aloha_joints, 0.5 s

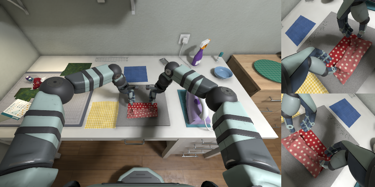R joints 82 18 92 62 73 2 -50, 541 -69 202, -51 15 -85, 86 17 -49, 23, tips 13 22 104, 18 57 105, 4 57 105, -11 58 102. L joints 93 16 71 68 58 -12 -37, 536 51 204, -52 -16 -84, -85 18 49, 23, tips 13 -22 105, 18 -57 105, 4 -57 105, -10 -58 103. Torso joints 810. Base. Head 0 52. Camera 132 0 815, 61 0 -79, 0 -100 0
[1.618, 0.271, 1.230, 1.187, 1.018, -0.215, -0.647, 0.28, 0.013, -0.022, 0.105, 0.018, -0.057, 0.105, 0.004, -0.057, 0.105, -0.010, -0.058, 0.103, 1.438, 0.310, 1.613, 1.080, 1.272, 0.028, -0.878, 0.28, 0.013, 0.022, 0.104, 0.018, 0.057, 0.105, 0.004, 0.057, 0.105, -0.011, 0.058, 0.102, 0.810, 0.000, 0.000, 0.000, 0.001, 0.907]

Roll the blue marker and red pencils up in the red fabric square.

[1.615, 0.373, 1.259, 1.465, 0.977, 0.053, -0.467, 0.38, 0.013, -0.018, 0.105, 0.018, -0.061, 0.105, 0.003, -0.061, 0.106, -0.010, -0.062, 0.103, 1.398, 0.444, 1.633, 1.396, 1.206, 0.220, -0.714, 0.40, 0.013, 0.017, 0.104, 0.018, 0.062, 0.105, 0.004, 0.062, 0.105, -0.011, 0.062, 0.102, 0.810, 0.000, 0.000, 0.000, 0.000, 0.907]
